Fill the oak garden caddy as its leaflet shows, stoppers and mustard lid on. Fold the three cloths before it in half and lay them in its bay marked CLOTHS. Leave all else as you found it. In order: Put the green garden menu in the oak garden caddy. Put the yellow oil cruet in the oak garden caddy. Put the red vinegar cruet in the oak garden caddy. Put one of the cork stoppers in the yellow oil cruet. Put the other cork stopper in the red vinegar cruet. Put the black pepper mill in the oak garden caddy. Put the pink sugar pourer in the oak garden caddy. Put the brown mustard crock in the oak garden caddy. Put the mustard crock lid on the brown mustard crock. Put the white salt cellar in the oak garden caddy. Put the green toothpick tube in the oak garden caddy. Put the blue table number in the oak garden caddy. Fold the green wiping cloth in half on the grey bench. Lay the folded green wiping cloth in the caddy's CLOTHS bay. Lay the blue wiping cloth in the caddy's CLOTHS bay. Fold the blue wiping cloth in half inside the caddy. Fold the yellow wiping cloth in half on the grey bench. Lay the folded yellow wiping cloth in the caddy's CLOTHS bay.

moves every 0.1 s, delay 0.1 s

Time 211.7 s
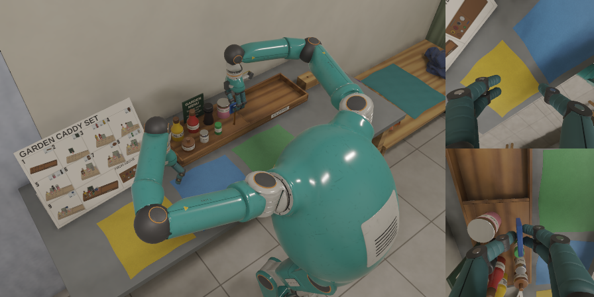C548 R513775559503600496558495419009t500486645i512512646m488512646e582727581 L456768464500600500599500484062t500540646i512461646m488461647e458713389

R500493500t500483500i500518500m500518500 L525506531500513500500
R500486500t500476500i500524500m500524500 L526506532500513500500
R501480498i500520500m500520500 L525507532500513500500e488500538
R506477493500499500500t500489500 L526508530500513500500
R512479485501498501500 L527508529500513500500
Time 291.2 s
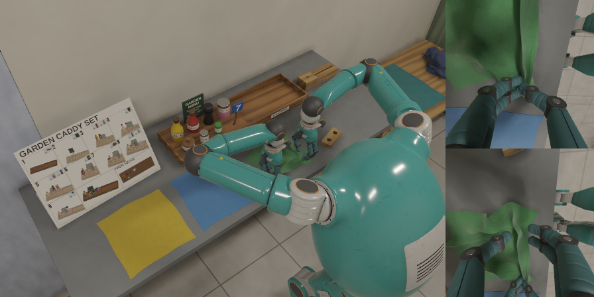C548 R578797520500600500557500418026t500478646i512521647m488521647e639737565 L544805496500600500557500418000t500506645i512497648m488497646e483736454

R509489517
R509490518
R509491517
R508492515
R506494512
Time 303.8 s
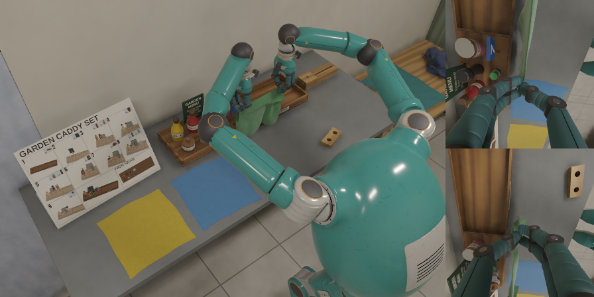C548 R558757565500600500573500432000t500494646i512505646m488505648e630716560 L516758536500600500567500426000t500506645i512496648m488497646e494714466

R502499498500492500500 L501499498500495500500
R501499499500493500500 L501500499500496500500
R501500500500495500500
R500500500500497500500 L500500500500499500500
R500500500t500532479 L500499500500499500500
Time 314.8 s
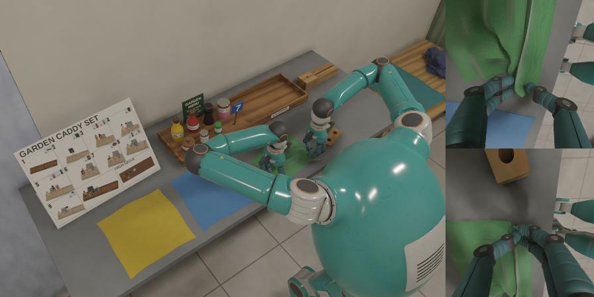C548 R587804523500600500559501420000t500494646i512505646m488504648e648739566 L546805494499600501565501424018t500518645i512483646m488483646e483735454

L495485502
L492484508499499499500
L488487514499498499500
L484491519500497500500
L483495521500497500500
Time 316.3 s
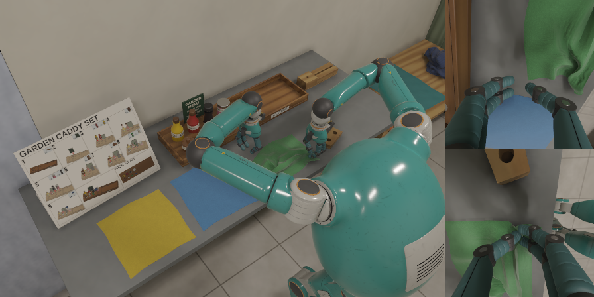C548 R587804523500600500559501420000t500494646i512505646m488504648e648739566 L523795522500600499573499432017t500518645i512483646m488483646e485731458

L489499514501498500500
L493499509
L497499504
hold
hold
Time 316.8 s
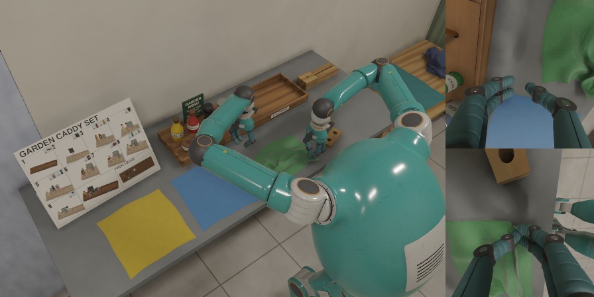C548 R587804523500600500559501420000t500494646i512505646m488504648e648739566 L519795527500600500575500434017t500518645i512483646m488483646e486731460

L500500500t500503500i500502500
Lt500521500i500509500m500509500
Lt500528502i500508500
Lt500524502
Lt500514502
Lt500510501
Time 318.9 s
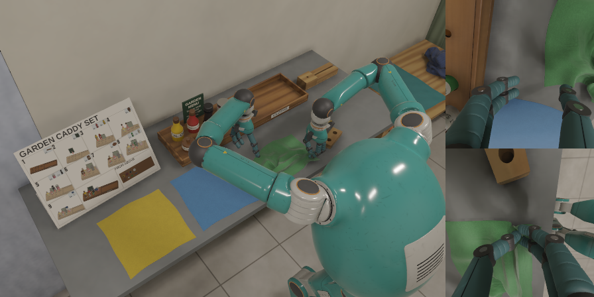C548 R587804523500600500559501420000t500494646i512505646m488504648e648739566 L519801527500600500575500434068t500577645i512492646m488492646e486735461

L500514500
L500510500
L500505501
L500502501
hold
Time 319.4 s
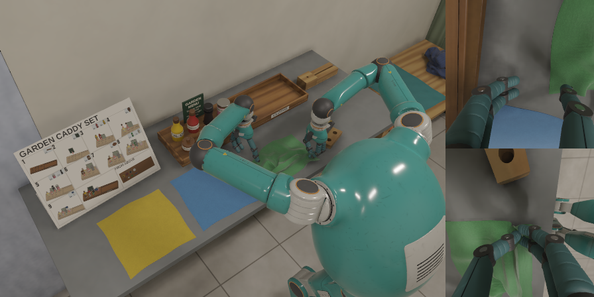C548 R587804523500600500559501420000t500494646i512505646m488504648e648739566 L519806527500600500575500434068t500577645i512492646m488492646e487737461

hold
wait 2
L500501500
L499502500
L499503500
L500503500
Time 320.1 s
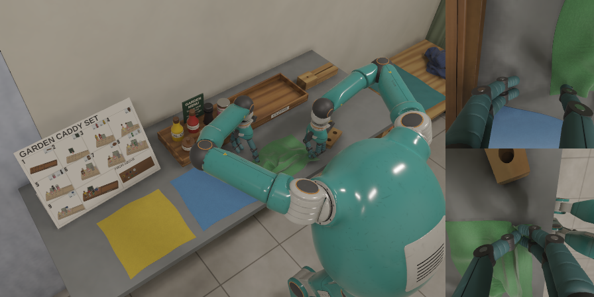C548 R587804523500600500559501420000t500494646i512505646m488504648e648739566 L519807527500600500575500434068t500577645i512492646m488492646e487738461

L501503500
L500502500
L500502500
L500502500
L500503500
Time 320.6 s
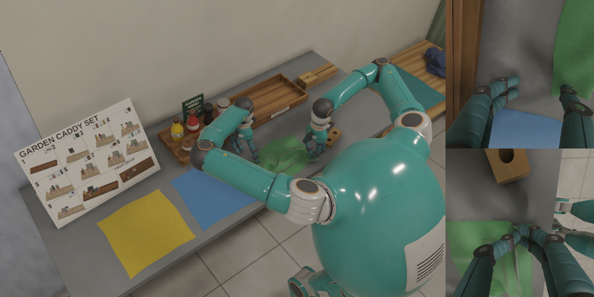C548 R587804523500600500559501420000t500494646i512505646m488504648e648739566 L519808527500600500575500434068t500577645i512492646m488492646e487738461

L500503500
L500504499m500499501
L500500500i500500501
Lm500497502
Lm500497502
hold
Lm500496502
L500501500
Li500501499m500496501
L500501499501500501500
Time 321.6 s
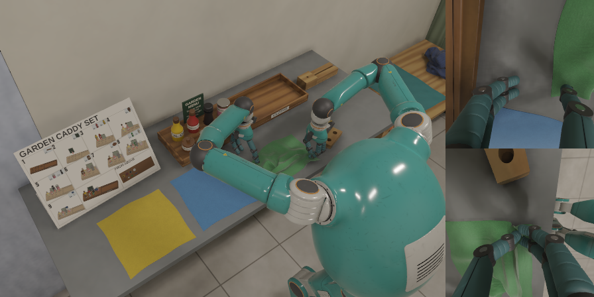C548 R587804523500600500559501420000t500494646i512505646m488504648e648739566 L519808527500600500575500434069t500578644i512492647m488492647e487738461

L500501499501500502500m500496500
L500501500501500502500i500499500m500496500
L500501500501500501500
Lm500501500
Lm500503500
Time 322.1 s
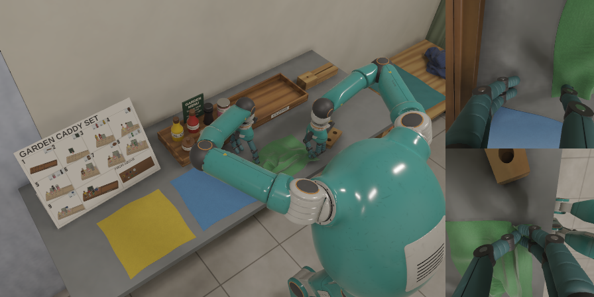C548 R587804523500600500559501420000t500494646i512505646m488504648e648739566 L519808527498600501575502434071t500578644i512492646m488488647e486738461

L500500500500500500500
hold
hold
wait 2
Lt500492501m500501500
Lt500484504
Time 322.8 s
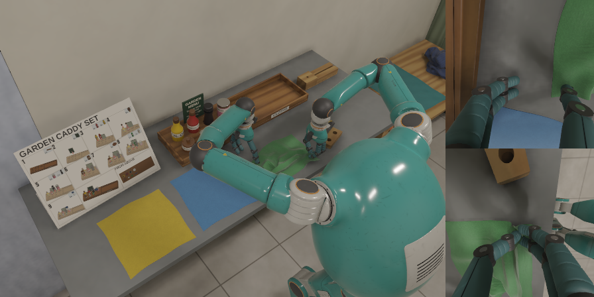C548 R587804523500600500559501420000t500494646i512505646m488504648e648739566 L519808527498600501575502434068t500577644i512492646m488491647e486738461

Lt500478506
Lt500475505
Lt500477503
Lt500480502
Lt500481500
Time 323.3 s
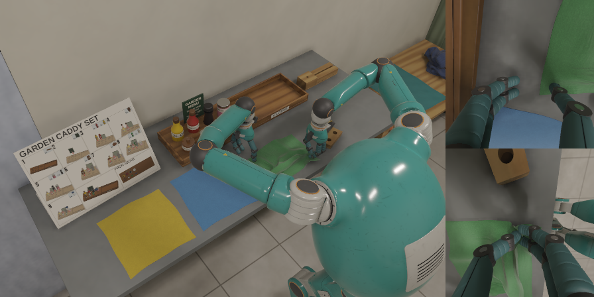C548 R587804523500600500559501420000t500494646i512505646m488504648e648739566 L520807527499600501575501434046t500556649i512492646m488492647e487738461

Lt500481499
Lt500482498
Lt500484497
hold
hold
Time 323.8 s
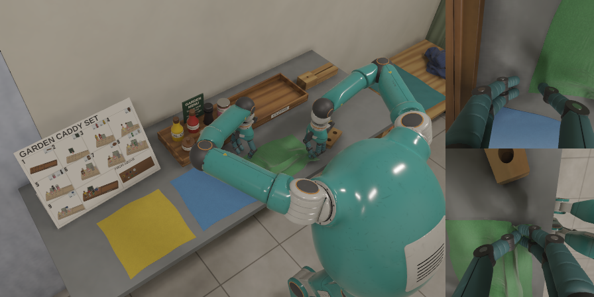C548 R587804523500600500559501420000t500494646i512505646m488504648e648740566 L519808527499600501575502434027t500536646i512492646m488492647e486738461

hold
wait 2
R501500499
R502500498
R503500496500501500500
R504500494500502500500
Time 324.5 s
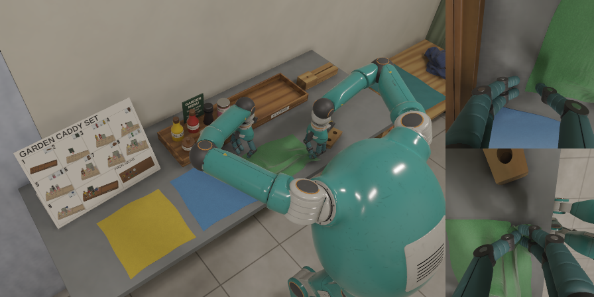C548 R588804522500600500559501419000t500494646i512505646m488504648e648740566 L519808527498600501575502434026t500535646i512492646m488492647e486738461

R506501493500502500500
R507501492500502500500
R508500491499502499500
R507500491499502499500
R506501492500502500500
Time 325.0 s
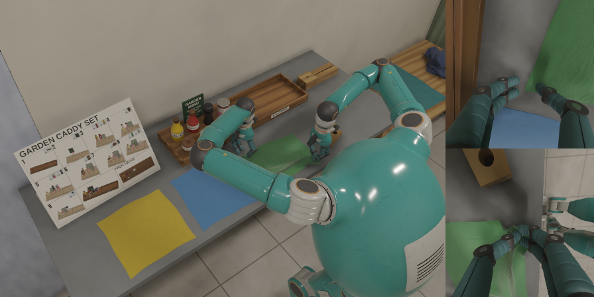C548 R591804518500600500556500417000t500494646i512505646m488504648e648740566 L519808527498600501575502434026t500535646i512492646m488492647e486738461

R506501493500502500500
R505500495
hold
R501500499
hold
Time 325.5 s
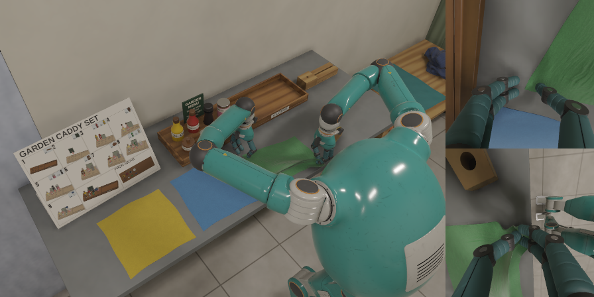C548 R594804515500600500554500416000t500494646i512505646m488504648e648741566 L519808527498600501575502434026t500535646i512492646m488492647e486738461

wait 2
Rt500528481i500480488m500476485 L500498500
Rt500513492i500493495m500491493 L500495500
R500498500t500494498i500509499m500508497 L501490499
R500496500500501500500t500486500i500514501m500514499 L503486497
R500492500t500484501i500515501m500515500 L506486494500503500500
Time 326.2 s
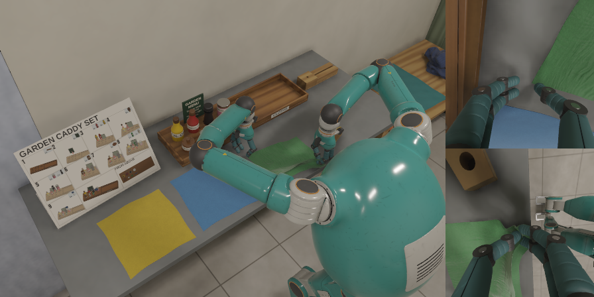C548 R594804515500600500554500416000t500492644i512508645m488507646e648740566 L519805527498600501575502434023t500532646i512492646m488492647e486736460

R500488501t500488501i500510501m500511501 L510489490500506500500
R496485504t500496500i500504500m500504500 L516492485499509500500
R491484508500502500500i500500501 L521493480499511500500
R486489514500503500500t500501500i500499500 L522494478499512499500
R482495518500504500500 L522495477499512499500
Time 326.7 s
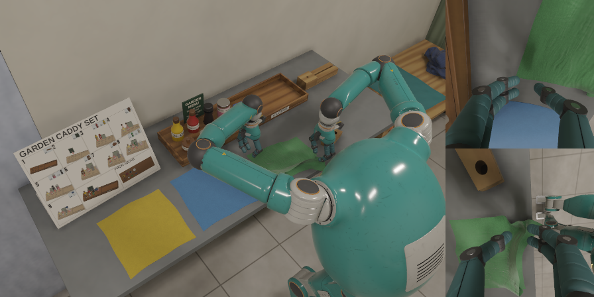C548 R591797518500600500552500415023t500479645i512520647m488519646e648736566 L527800519498600501565502424023t500532646i512492646m488492647e485733458

R481498518500504500500e495496500 L522495478499511499500
R483498516500503500500 L520495481500510500500
R486499513500502500500 L516496484500509500500
R489499511500502500500 L513497488499507500500
R493499507 L509498492499505499500
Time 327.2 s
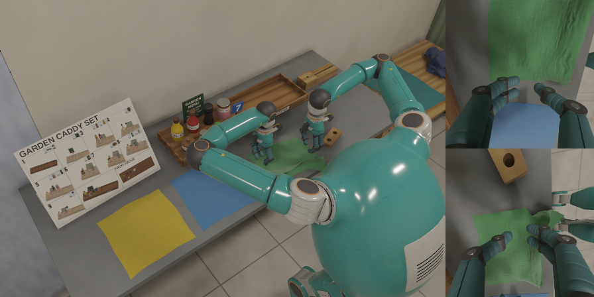C548 R582796526500600499547499412022t500480645i512519647m488519646e645735566 L538797509499600501549501413023t500532646i512492646m488492647e484732457

R496499504 L505499495
R498500502 L502500497500501500500
hold
hold
hold
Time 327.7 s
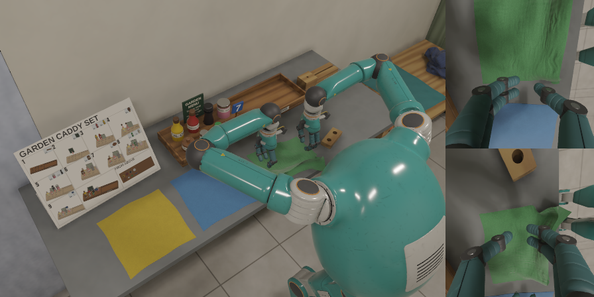C548 R581795528500600499547499411022t500480645i512519647m488519646e645735566 L540797507500600500546501411023t500532646i512492646m488492647e484732457

Lt500520500
Lt500516501
Lt500512502
Lt500506502
Lt500505502
Lt500507501
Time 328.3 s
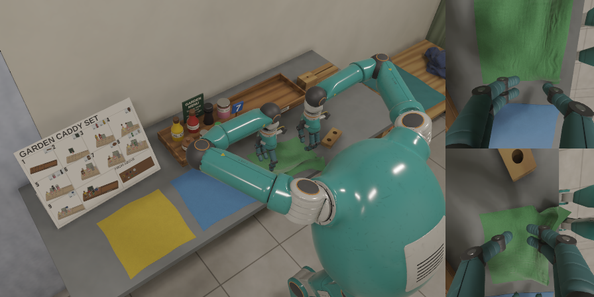C548 R581795528500600499547499411022t500480645i512519647m488519646e645735566 L540797507500600500546501411040t500549648i512492646m488492647e484732457

Lt500508501
Lt500508500
Lt500508500
Lt500509499
Lt500508499
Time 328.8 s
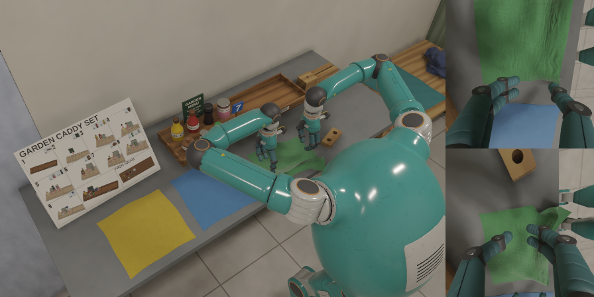C548 R581795528500600499547499411022t500480645i512519647m488519646e645735566 L540797507500600500546501411052t500561649i512492646m488492647e484732457

Lt500508499
Rt500509500i500510500m500510500 Lt500508498
Rt500511500i500518502m500519502 Lt500508498
Rt500510500i500522503m500522503 Lt500508497
Ri500523501m500523501
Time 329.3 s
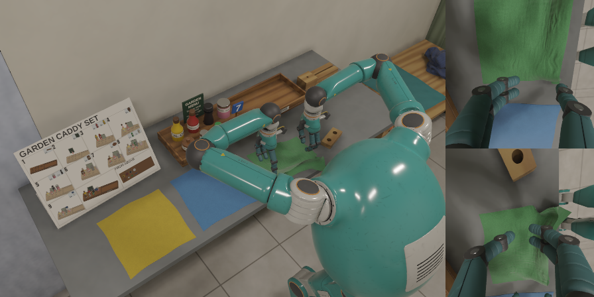C548 R581795528500600499547499411026t500488645i512530648m488531648e645735566 L540797507500600500546501411064t500574646i512492646m488492647e484732457

Ri500522500m500521500 Lt500503499
Ri500519499m500518499
Ri500514499m500513499
Ri500511499m500510499
Ri500509500m500508500
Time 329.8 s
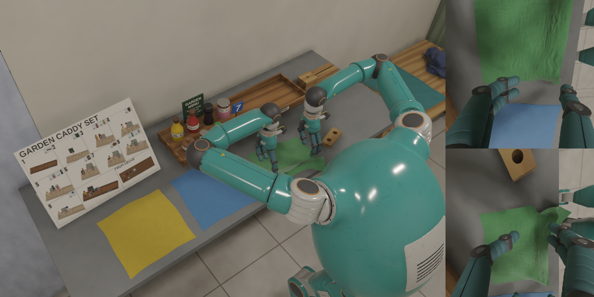C548 R581795528500600499547499411050t500491645i512558648m488558648e645735566 L540797507500600500546501411069t500578645i512492646m488492647e484732457

Ri500507500m500507500
Ri500507499m500506500
Ri500508498m500507499
Rm500507499
Ri500505499m500506499 Lt500495500
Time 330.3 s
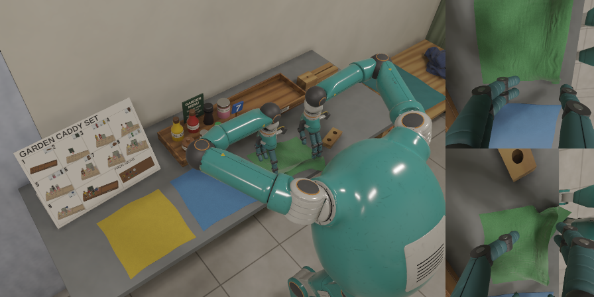C548 R581795528500600499547499411062t500491645i512571647m488569648e645735566 L540797507500600500546501411069t500578645i512492646m488492647e484732457

hold
Lt500493500
Lt500489500
hold
hold
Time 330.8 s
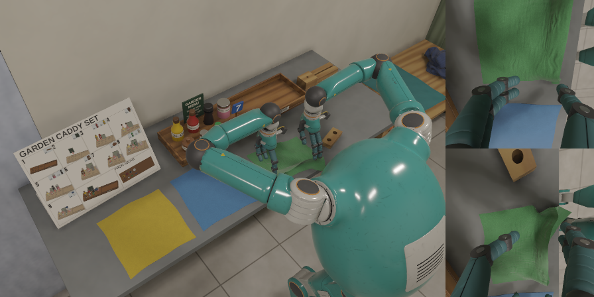C548 R581795528500600499547499411066t500491645i512574646m488574647e645735566 L540797507500600500546501411058t500567645i512492646m488492647e484732457

Lt500498500
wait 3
Ri500497499m500497499
Ri500497499
Ri500496500m500497500
Ri500493500m500494500
Ri500492501m500492501
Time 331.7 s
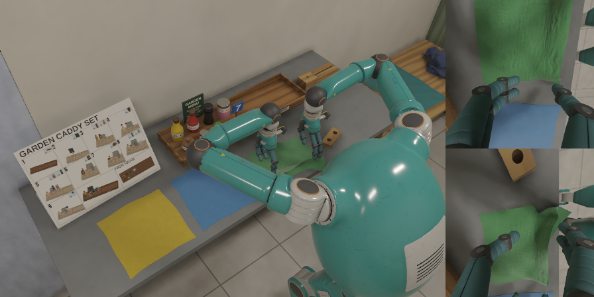C548 R581795528500600499547499411062t500491645i512570646m488570646e645735566 L540797507500600500546501411054t500563645i512492646m488492647e484732457

Ri500492500
Ri500494500m500493500
hold
hold
hold
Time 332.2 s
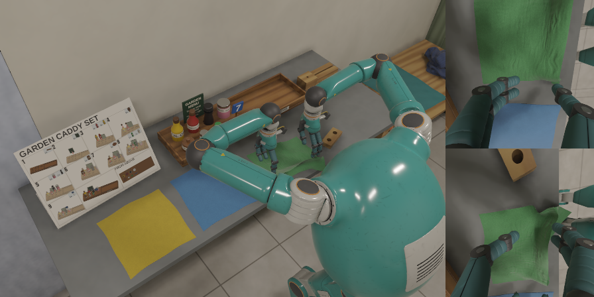C548 R581795528500600499547499411051t500491645i512560646m488559647e645735566 L540797507500600500546501411054t500563645i512492646m488492647e484732457

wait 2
R501501500 L501501500500499500500
R502503500501499500500 L502502501500498500500e501498501
R503504501501498500500 L503504501500498500500e502498503
R503504501500497500500 L504504501500497500500
R504506501499497500500 L504505500
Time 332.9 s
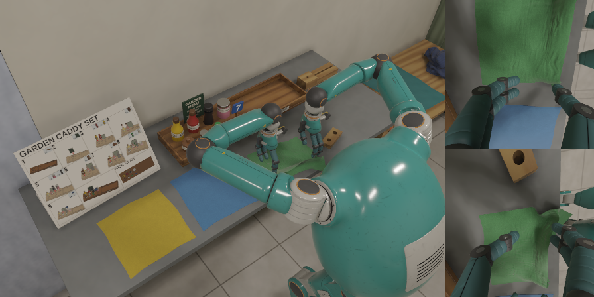C548 R582797528500600500549500413051t500491645i512560646m488559647e646736566 L541798507500600500549500413054t500563645i512492646m488492647e485732458

R503505501500497501500 L503503500500497499500
R503505500500497500500 L503505500500497499500
R503505500500497500500 L503505500500497500500
R502505501500498500500 L503505500500497500500
R501505501 L502505500
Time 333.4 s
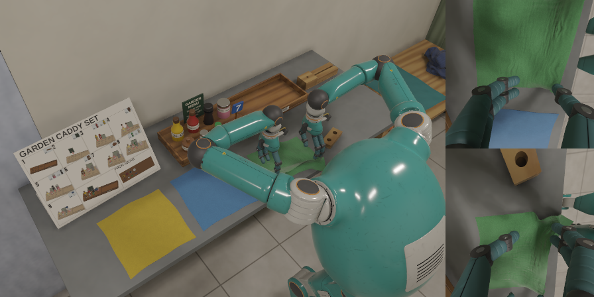C548 R583800528500600500553500415051t500491645i512560646m488559647e648737566 L542800508500600500554500416054t500563645i512492646m488492647e486734459

R501506500 L501505501499500500500
R501506500 L501505501
R500506500 L501506500499500499500
R500506500 L500506500
R500506500 L500505500
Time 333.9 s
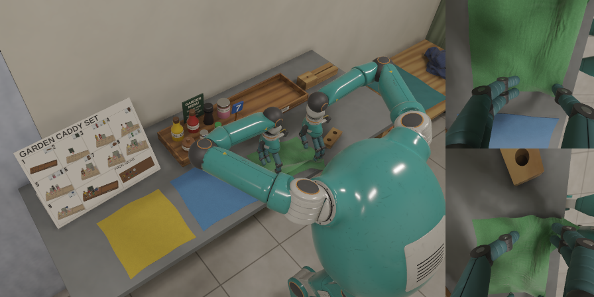C548 R584803529500600500553500415051t500491645i512560646m488559647e648739566 L543803508501600499554498416054t500563645i512492646m488492647e486736460

R500505500 L500505500499500500500
R500505500 L500505500
R500504500 L500504500
L500502500500500499500
hold
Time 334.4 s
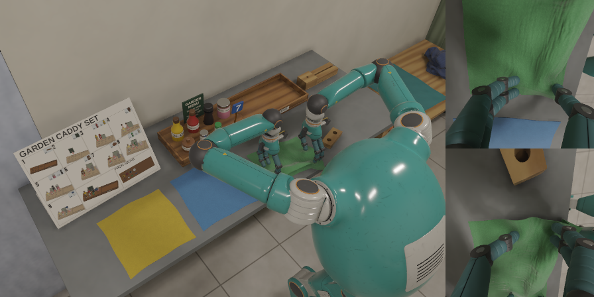C548 R584805529500600500553500415051t500491645i512560646m488559647e648740566 L543805508502600498554497416054t500563645i512492646m488492647e486737460

hold
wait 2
R500501500 L500501500
hold
R500501500500499500500 L500502500499500500500
R500502500 L500503500498500499500
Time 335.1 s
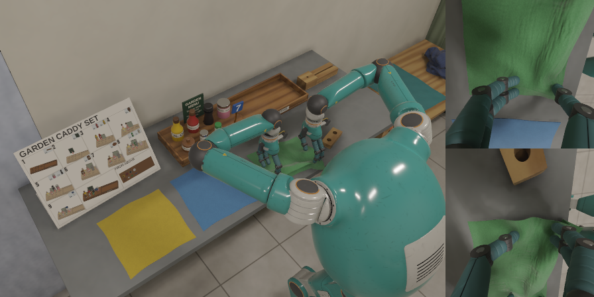C548 R584805529500600500554500416051t500491645i512560646m488559647e648741566 L543806508502600497554496416054t500563645i512492646m488492647e486737460

R500503500499500499500 L499504500498501499500
L499503500498501499500
R500502500499500499500 L500504499498500499500
R500502500499499499500 L500504499
R500502500 L500504499499500499500
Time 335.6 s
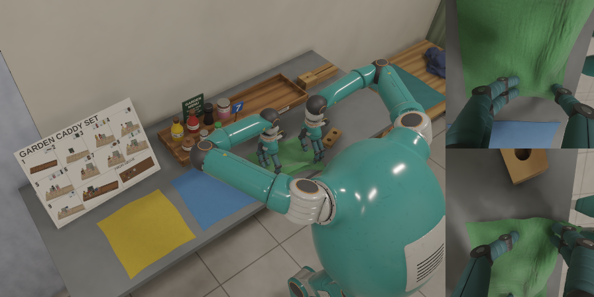C548 R584806529501600498554498416051t500491645i512560646m488559647e648741566 L543807508505600493554492416053t500562645i512492646m488492647e486738461

hold
R500502500 L499503499
hold
hold
hold
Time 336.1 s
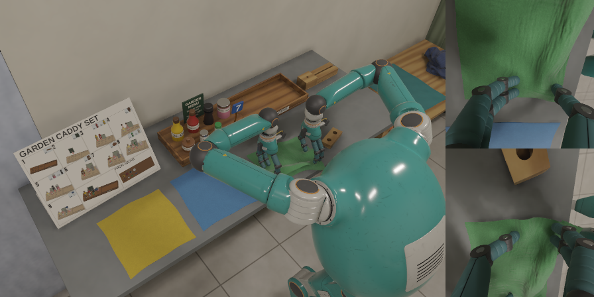C548 R584807529501600498554498416051t500491645i512560646m488559647e648741566 L543807508506600492554490416053t500562645i512492646m488492647e486739461

L500502499499501500500
L500502500498501499500
R500502500500500500500 L500502500497500498500
L500502499497500498500
L500502499
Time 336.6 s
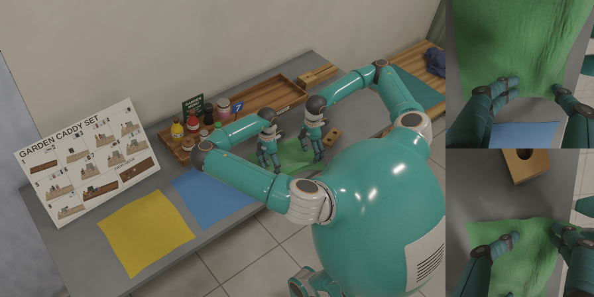C548 R584807529501600498554498416051t500492645i512560646m488559647e648741566 L543808508508599488553486417054t500563645i512492646m488492647e487739461

R501501499500500500500
hold
hold
R500502500i500491500m500490500
Ri500479501m500480501
Ri500479501m500480501
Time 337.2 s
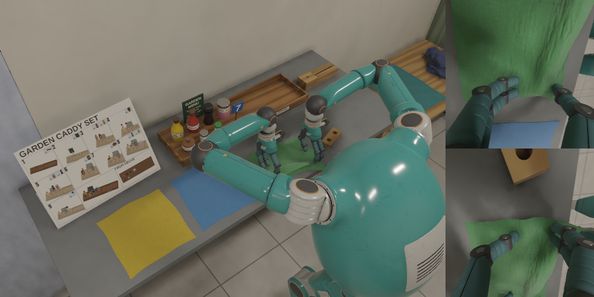C548 R584807529501600499554498416047t500491645i512556646m488555647e648741566 L543808508508599488553486417054t500563645i512492646m488492646e487739461

Ri500484500m500485500
hold
hold
hold
hold
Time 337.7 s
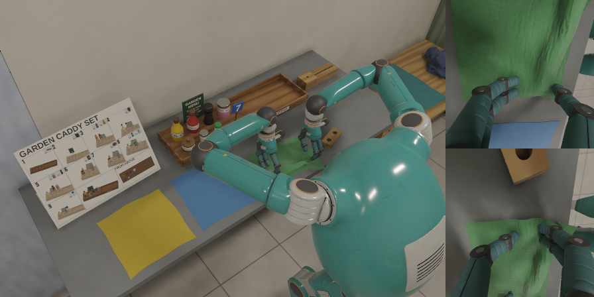C548 R584807529501600498554498416030t500491645i512537647m488540647e648741566 L543808508508599488553486417054t500563645i512492646m488492646e487739461

hold
Lt500477500
Lt500473501
Lt500475499
Lt500487499
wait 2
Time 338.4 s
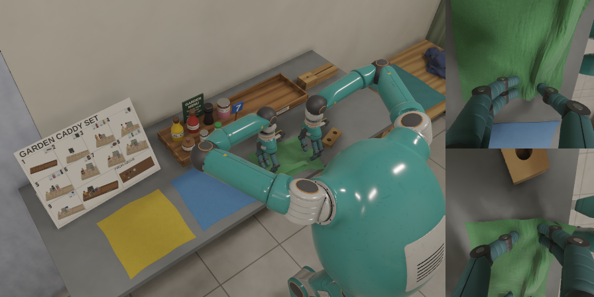C548 R584807529501600498554498416030t500491645i512537647m488539647e648741566 L543808508508599488553486416026t500535645i512492646m488492646e487739461

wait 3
Ri500520500m500519500
hold
Ri500519499m500518499
Ri500511499
hold
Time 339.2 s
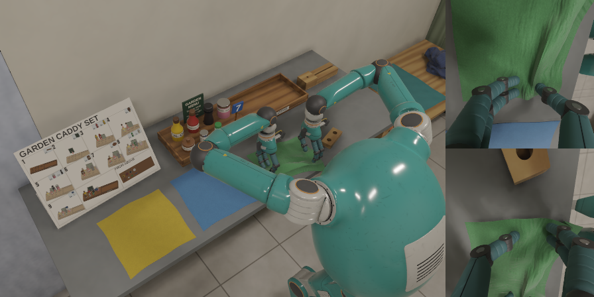C548 R584807529501600498554498416047t500491645i512555647m488557647e648741566 L543808508508599488553486416025t500534645i512492646m488492646e487739461

hold
hold
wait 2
R501502499501500501500
R501502499502500502500
R501502499503500502500
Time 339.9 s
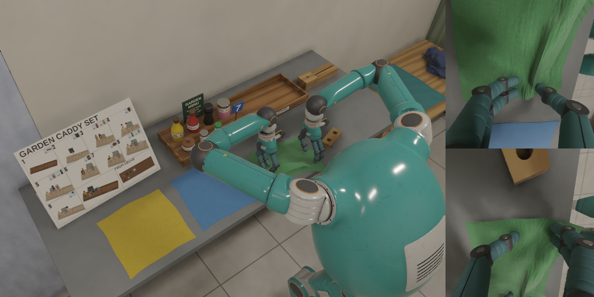C548 R584807529500600500554500416050t500491645i512558647m488559646e648741566 L543808508508599488553486416025t500534645i512492646m488493646e487739461

R500502499503500502500
hold
hold
Ri500491500m500490500
Ri500477501m500477501
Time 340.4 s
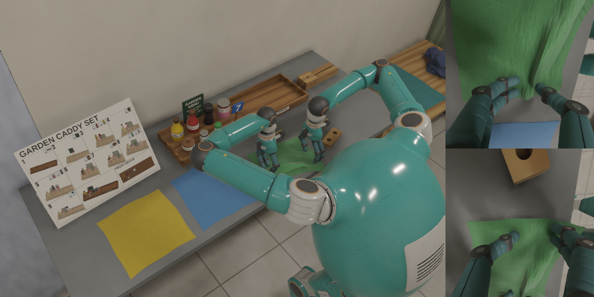C548 R584806529498600502555502416050t500491645i512558646m488558646e648741566 L543808508508599488553486416025t500534645i512492646m488493646e487739461

R500503500
Ri500479500m500479500
hold
hold
Rm500495500
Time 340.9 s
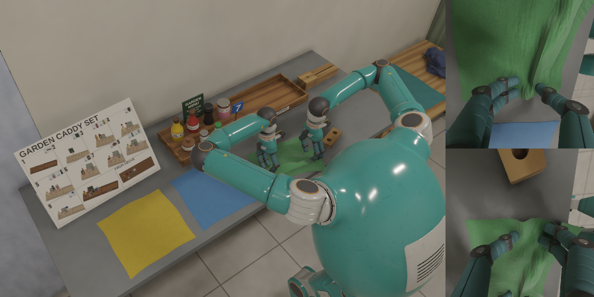C548 R584806528499600501554502416033t500491645i512545647m488537646e648741566 L543808508508599488553486416025t500534645i512492646m488492646e487739461

hold
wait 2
R498503503501500500500
R498503503500500499500
hold
hold
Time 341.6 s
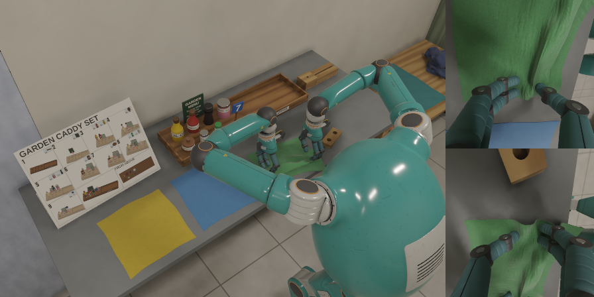C548 R584807528500600500555500416029t500491645i512539647m488537647e648741566 L543808508508599488553486416025t500534645i512492646m488492646e487739461

hold
Ri500485500m500485500
Ri500487502m500488502
Rm500487501
Ri500486500m500486500
Ri500484499m500485499
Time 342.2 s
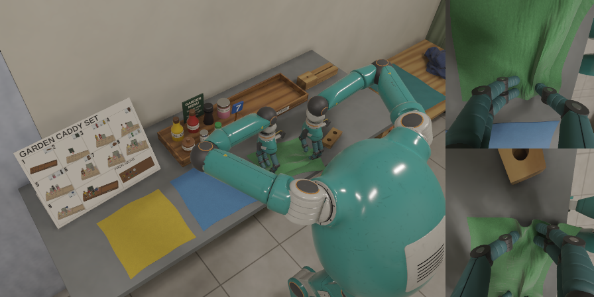C548 R584806528500600500555500416022t500491645i512533649m488527648e648741566 L543808508508599488553486416025t500534645i512492646m488492646e487739461

Ri500483499m500485499
Ri500484499m500485498
Ri500483498m500485497
Ri500483498
Ri500482497
